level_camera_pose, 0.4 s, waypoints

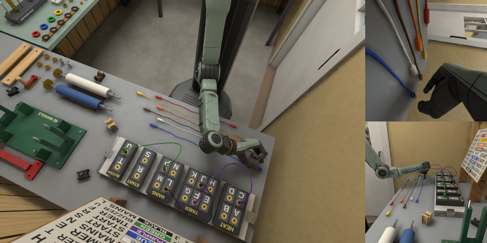R 342 807 165, 61 50 -62, 71 1 70, 11, tips 20 35 149, 20 78 150, 8 52 89, -14 48 80. Base. Camera 852, 2 91 41, 100 -2 0
R585702291561550438571501570011t500500500i500500500m500500500r500500500 B500500500

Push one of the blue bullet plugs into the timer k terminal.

R587706290560550438571500570011t500499500i500501500r500500499
